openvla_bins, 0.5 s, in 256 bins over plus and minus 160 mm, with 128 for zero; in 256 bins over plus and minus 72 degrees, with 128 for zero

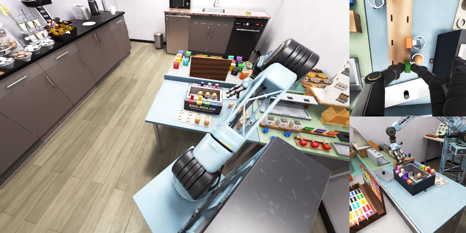R 535 -145 1023, -13 71 69, -97 -25 7, 12, tips 0 -19 176, 30 112 167, 0 16 178, -30 113 166. Camera 1584, 0 -64 -77

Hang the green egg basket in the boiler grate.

128 125 124 128 128 128 0 128 138 124 128 123 132 128 115 121 128 123 131
